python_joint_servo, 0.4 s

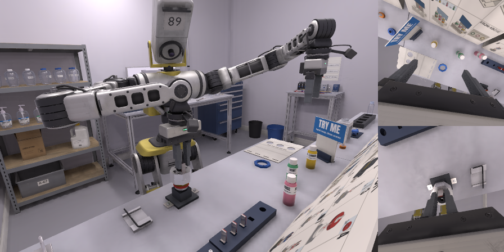R joints 88 39 -83 115 -89 95 68, 383 -123 129, 0 0 -100, 13 -99 0, 19. L joints 122 56 -103 84 -74 105 -132, 460 341 281, 0 0 -100, 34 -94 0, 110. Torso joints 422. Base. Camera 860 -354 394, -84 45 -28, 48 87 -4
right.servo_j([1.532, 0.689, -1.451, 2.013, -1.560, 1.666, 1.194])
right.gripper.move(0.019)
left.servo_j([2.128, 0.970, -1.803, 1.471, -1.284, 1.835, -2.295])
left.gripper.move(0.110)
torso.move(0.422)
base.move(0.000, 0.000, 0.000)

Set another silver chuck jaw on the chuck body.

right.servo_j([1.575, 0.666, -1.419, 1.968, -1.511, 1.709, 1.107])
left.servo_j([2.128, 0.970, -1.803, 1.470, -1.284, 1.835, -2.296])
